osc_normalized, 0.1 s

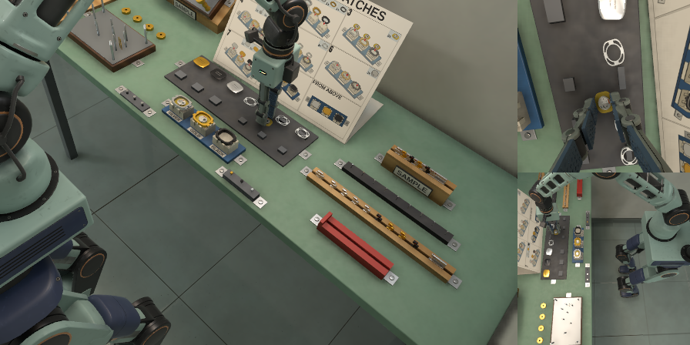R 575 -79 853, 0 1 -100, 99 15 0, 22. Base. Camera -71 -538 1616, 51 36 -78, 67 -73 11

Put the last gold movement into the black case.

[0.000, 0.001, -0.010, 0.000, 0.000, 0.000, 0.68, 0.000, 0.000, 0.000]
